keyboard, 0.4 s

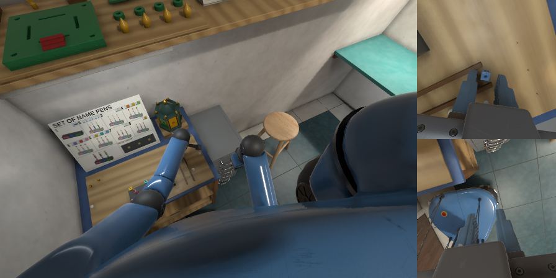R 134 728 285, -3 100 9, 94 0 35, 28. L -156 873 395, -17 98 3, 18 0 98, 28. Base. Camera 927, 0 87 50, 100 0 0

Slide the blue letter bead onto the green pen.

L> d1 f22 s1 x17
